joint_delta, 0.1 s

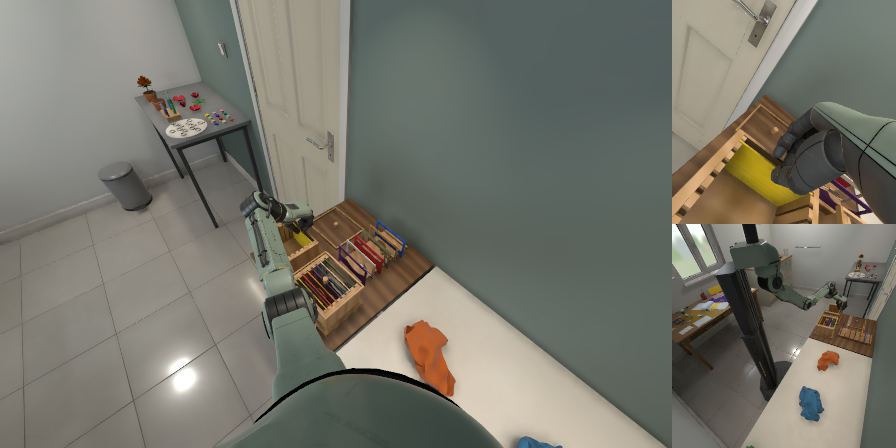R joints -39 41 59 -40 -84 69, 708 343 142, 9 -6 -99, 85 -51 11, 11, tips 19 41 149, 31 73 150, 8 69 150, -13 50 72. Torso joints 709. Base. Head 17 47. Camera 106 23 889, 65 19 -74, 29 -96 0

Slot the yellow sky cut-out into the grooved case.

R500500501500499499501t500499500i500498500m501503500r500499507 B500500500
